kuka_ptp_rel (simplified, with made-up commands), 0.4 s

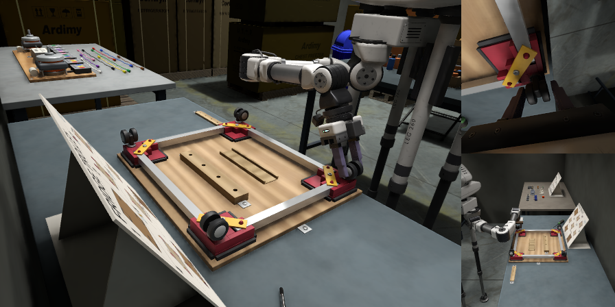R joints 31 89 -82 131 -83 69 -4, 506 306 60, -13 45 -88, -97 -26 1, 50. Torso joints 548. Base. Camera 1032 812 420, -34 -83 -45, -93 36 5

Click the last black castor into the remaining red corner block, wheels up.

PTP_REL {A1 -11.24, A2 10.34, A3 -2.95, A4 -6.00, A5 4.36, A6 11.65, A7 5.49}
